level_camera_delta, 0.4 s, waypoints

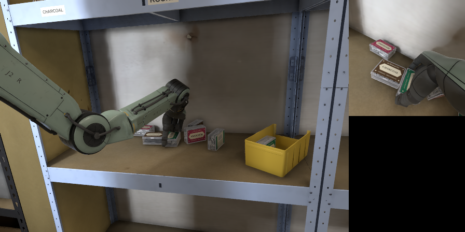R -53 374 945, -25 97 5, 20 0 98, 56, tips 20 4 149, 20 105 150, 8 52 85, -13 48 76. Camera 397, -2 29 96, 100 6 0

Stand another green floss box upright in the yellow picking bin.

R500460500500500500486t500515500i501486500m500500493r500501495
